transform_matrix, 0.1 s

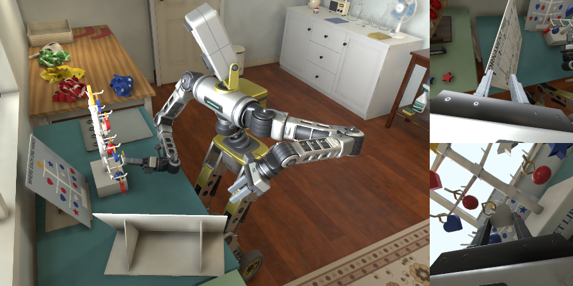R 429 -201 143, 86 -46 24, -16 -69 -71, 45. L 320 364 317, 59 -37 -72, -58 -81 -5, 36. Base. Camera 833 878 1026, -52 -62 -58, -78 63 2
right matrix: -0.492 -0.164 0.855 0.429 -0.566 -0.686 -0.457 -0.201 0.662 -0.709 0.245 0.143; gripper: 0.045
left matrix: 0.564 -0.578 0.589 0.320 -0.444 -0.814 -0.374 0.364 0.696 -0.050 -0.716 0.317; gripper: 0.036
base: 0.000 0.000 0.000

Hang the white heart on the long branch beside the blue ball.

right matrix: -0.488 -0.157 0.859 0.446 -0.573 -0.685 -0.450 -0.205 0.659 -0.711 0.244 0.139; gripper: 0.040
